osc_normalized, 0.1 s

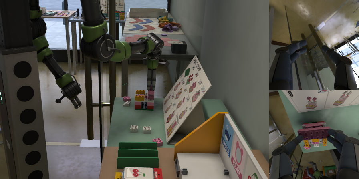R 514 -72 884, -2 -1 -100, -64 -77 2, 67, tips 0 -40 145, 12 44 146, -12 44 146. L 243 270 724, 43 46 -78, -19 89 42, 41, tips 0 29 145, 12 -28 147, -12 -28 147. Base. Camera -406 -1196 1436, 54 75 -37, 81 -58 2

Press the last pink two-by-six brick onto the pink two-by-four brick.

[0.000, 0.000, 0.000, 0.000, 0.000, 0.000, 0.17, 0.000, 0.000, 0.000, 0.000, 0.000, 0.000, 0.000, 0.000, 0.000, 0.000, 0.000, 0.000, 0.000, 0.000, 0.000, 0.35, 0.000, 0.000, 0.000, 0.000, 0.000, 0.000, 0.000, 0.000, 0.000, 0.000, 0.000, 0.000]
